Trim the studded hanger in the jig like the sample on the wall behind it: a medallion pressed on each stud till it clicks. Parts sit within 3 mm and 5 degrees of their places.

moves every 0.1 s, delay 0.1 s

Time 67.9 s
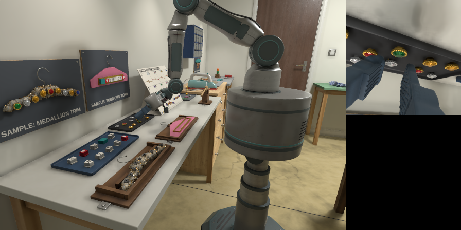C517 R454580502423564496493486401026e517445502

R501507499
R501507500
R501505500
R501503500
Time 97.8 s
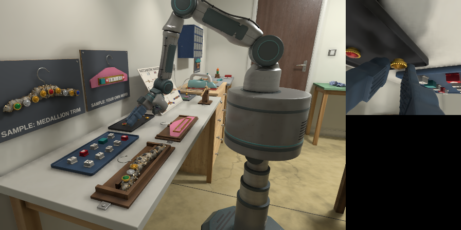C517 R449580478438565455548486413019e515447502

R512480456499494500500
R515484446499493500500
R516486442499492500500
R516489442499491500500
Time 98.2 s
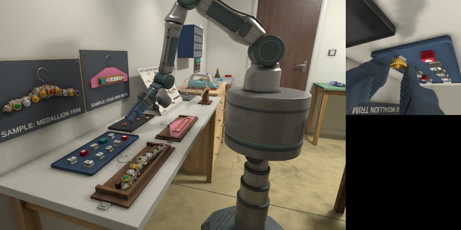C517 R453572462442565451554486417019e518439492

R516491441499491499500
R516493441499491499500
R516494441499492500500
R517496441499492500500
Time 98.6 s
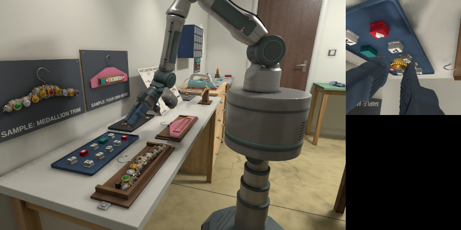C517 R459569438449565444563485424019e521436477

R517496442499492500500
R516497442499491499500
R516498442499491499500
R516500441499491500500
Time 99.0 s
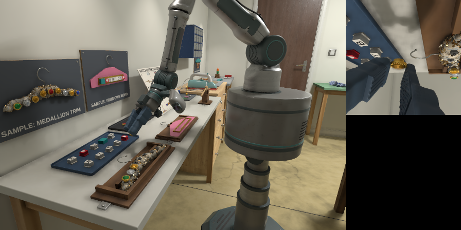C517 R466568415456565439571484431019e524436463

R517503442499492500500
R515505448499493500500
R513507458499494500500
R509507472499495500500
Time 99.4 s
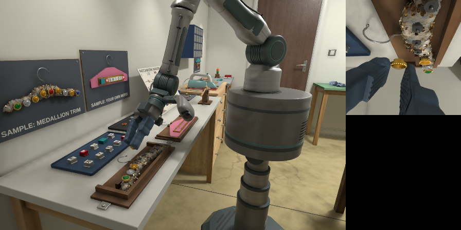C517 R471570391463565434578483440019e526439449

R505506486
R503504495
hold
hold
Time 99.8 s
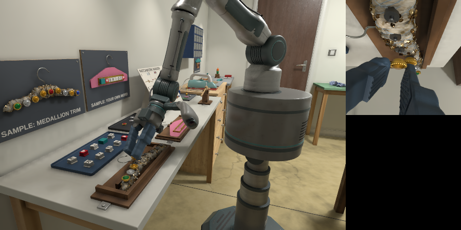C517 R474573384466565432580482443019e526443444

hold
R501498502
R502498503
R502501503499500500500
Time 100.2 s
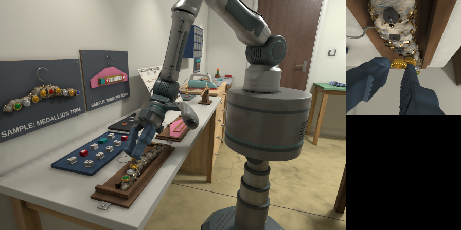C517 R474573384466565432580482443019e526443444

R502504501
R501505500
R501505500
R501506501
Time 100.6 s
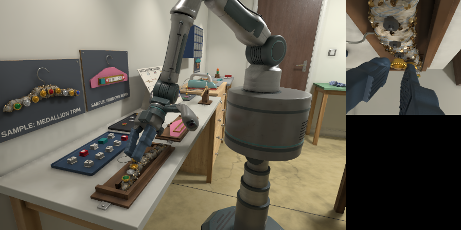C517 R474575384466564431580481443019e525444444

R502507501
R502508500
R502512500
R502513500
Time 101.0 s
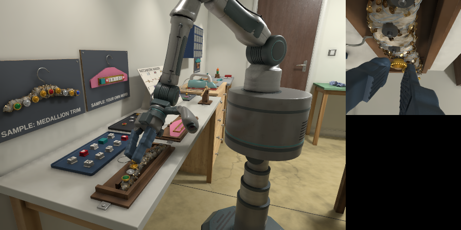C517 R474576384465563431581482444019e524446444

hold
hold
R501505501501500500500
R501499501500500500510
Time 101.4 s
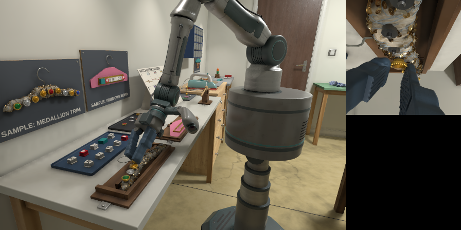C517 R474576384465563430581482444019e524446444

R501498501500500500507
hold
R501497501
R501496501
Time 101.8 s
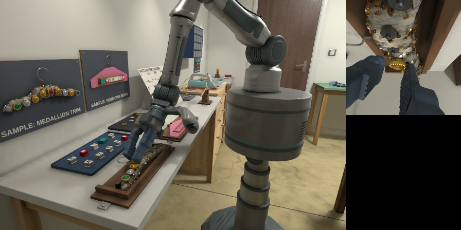C517 R474576384466563431581482444026e524446444

R501489500
R501483502
R499480510500502500500
R495483521500504500500
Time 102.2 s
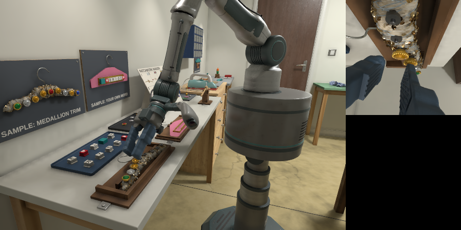C517 R474572385465563431581482444026e526443445

R489486536500506500500
R485490546500507501500
R484494552501507501500
R484496553501508500500
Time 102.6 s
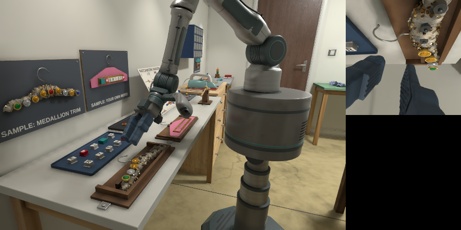C517 R469567400459563434575482437026e526438453

R484497553501508500500
R483498553501508501500
R484500552501508501500
R484501552501509500500
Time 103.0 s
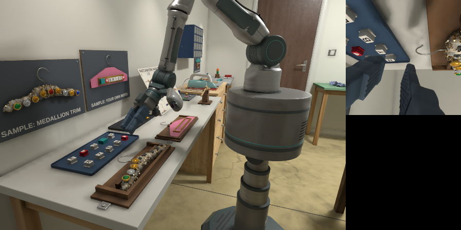C517 R461567421452563439569483429026e523436466

R484502552501509500500
R483502553501508501500
R483502553501508501500
R484503553501508501500
